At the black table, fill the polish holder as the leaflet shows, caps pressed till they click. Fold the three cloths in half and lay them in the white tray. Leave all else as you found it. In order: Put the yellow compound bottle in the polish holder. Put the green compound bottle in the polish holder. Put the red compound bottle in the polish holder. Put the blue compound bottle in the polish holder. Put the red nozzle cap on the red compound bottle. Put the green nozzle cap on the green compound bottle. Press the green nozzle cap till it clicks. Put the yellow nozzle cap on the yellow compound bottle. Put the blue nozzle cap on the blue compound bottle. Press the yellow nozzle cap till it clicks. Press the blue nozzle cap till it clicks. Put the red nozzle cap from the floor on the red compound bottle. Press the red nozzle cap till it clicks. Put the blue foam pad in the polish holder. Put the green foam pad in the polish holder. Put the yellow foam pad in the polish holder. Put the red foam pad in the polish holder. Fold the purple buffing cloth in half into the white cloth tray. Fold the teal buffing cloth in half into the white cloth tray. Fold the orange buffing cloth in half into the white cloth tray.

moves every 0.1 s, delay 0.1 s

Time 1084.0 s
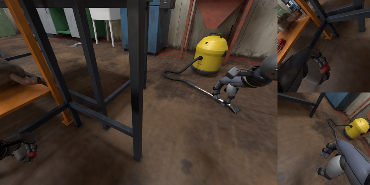C535 R586579350500600501495499600032t515523624i524571626m506571625r490541566l478540559e633539259 L398613309500600500544500410018t516470624i524436625m506436625r490457556l478458551e362556223 E500535

B456498544
L500499500 B450498549
L499499499t500492498 B444497555
R499500500 B439497560
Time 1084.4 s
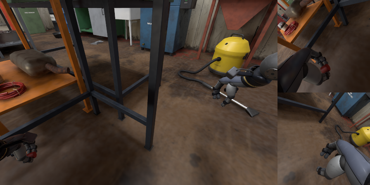C535 R586579350500600501495499600032t515523624i524571626m506571625r490541566l478540559e634538259 L398613309500600500544500410018t516470624i524436625m506436625r490457556l478458551e362556226 E500535

B435496564
B432496567
B430495569
B430495570
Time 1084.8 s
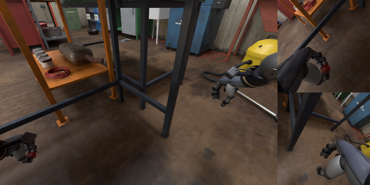C535 R585579350500600501495499600032t515523624i524571626m506571625r490541566l478540559e634538259 L398613308501600500544500410018t516470624i524436625m506436625r490457556l478458551e363556227 E500535

R500500501 B430495569
B431495567
B432496565
B436496562
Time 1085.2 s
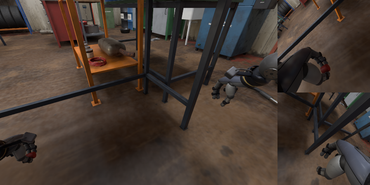C535 R585579350500600501495499600032t515523624i524571626m506571625r490541566l478540559e634538260 L398613309501600500544500410018t516470624i524436625m506436625r490457556l478458551e363556227 E500535

B440496558
R500500500 B446497554
R501500499 B451497546
B458498541
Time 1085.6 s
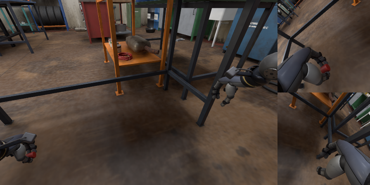C535 R585579350500600501495499600032t515523624i524571626m506571625r490541566l478540559e633538260 L398613309501600500544500410018t516470624i524436625m506436625r490457556l478458551e362556225 E500535

L500500501 B465498534
B473498526
B481499517
R501500500 L501500501 B490499508
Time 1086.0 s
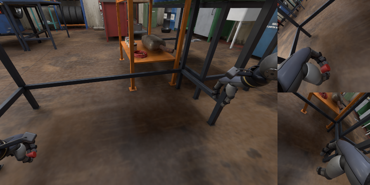C535 R585579350500600501495499600032t515523624i524571626m506571625r490541566l478540559e633539259 L398613309501600500544500410018t516470624i524436625m506436625r490457556l478458551e362556222 E500535

hold
hold
hold
hold
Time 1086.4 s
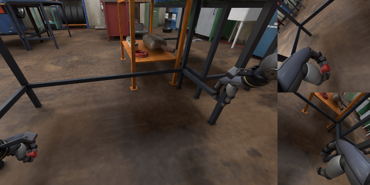C535 R586579350500600501495499600032t515523624i524571626m506571625r490541566l478540559e633539259 L398613309500600500544500410018t516470624i524436625m506436625r490457556l478458551e362556220 E500535

hold
hold
hold
hold
